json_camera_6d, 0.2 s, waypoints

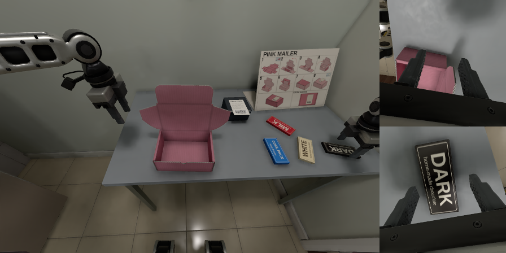R 652 81 551, 22 67 71, -18 74 -65, 78. L -227 -42 457, 7 66 74, 2 -75 66, 50. Base. Head 0 49. Camera 514, 0 -66 -75
{"right": {"position": [0.652, 0.081, 0.551], "rotation": [0.959, -0.021, -0.284, -0.176, 0.740, -0.650], "gripper": 0.078}, "left": {"position": [-0.227, -0.042, 0.457], "rotation": [-0.997, 0.031, 0.068, 0.022, -0.748, 0.664], "gripper": 0.050}, "base": [0.000, 0.000, 0.000], "head": [0.001, 0.849]}

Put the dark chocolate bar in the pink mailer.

{"right": {"position": [0.658, 0.090, 0.568], "rotation": [0.941, 0.040, -0.335, -0.258, 0.726, -0.638], "gripper": 0.078}, "left": {"position": [-0.227, -0.042, 0.457], "rotation": [-0.997, 0.031, 0.068, 0.022, -0.747, 0.664], "gripper": 0.050}, "base": [0.000, 0.000, 0.000], "head": [0.001, 0.849]}
